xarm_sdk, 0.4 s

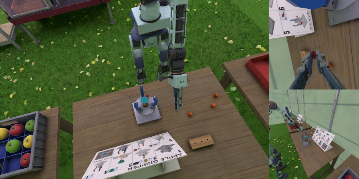R 691 -44 975, 65 -13 -75, -76 -9 -65, 13. Base. Camera 958 -258 1725, -51 2 -86, 23 96 -12
arm.set_servo_cartesian([691.1, -44.1, 975.2, -139.2, -9.0, -90.9])
arm.set_gripper_position(78)
base.move(0.0, 0.0, 0.0)

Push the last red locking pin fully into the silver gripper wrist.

arm.set_servo_cartesian([653.1, -65.6, 979.8, -143.3, -24.0, -79.8])
arm.set_gripper_position(0)
